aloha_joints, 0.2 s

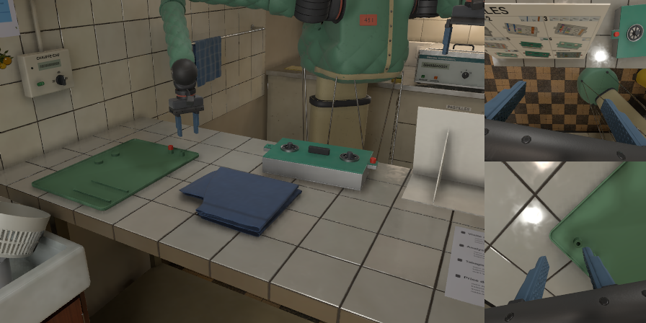R joints 72 118 -104 120 -98 59 -16, 289 -759 96, 0 0 -100, 32 -95 0, 50. L joints 93 32 -82 114 -84 98 -151, 657 3 398, 0 0 -100, -81 -59 0, 110. Torso joints 854. Base. Camera 1707 -850 589, -90 18 -40, 20 98 0
[1.627, 0.550, -1.428, 1.982, -1.462, 1.707, -2.636, 1.00, 1.261, 2.066, -1.822, 2.088, -1.711, 1.035, -0.281, 0.46, 0.854, 0.000, 0.000, 0.000]

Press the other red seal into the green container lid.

[1.627, 0.550, -1.428, 1.981, -1.461, 1.707, -2.637, 1.00, 1.262, 2.087, -1.851, 2.012, -1.677, 1.003, -0.387, 0.46, 0.854, 0.000, 0.000, 0.000]
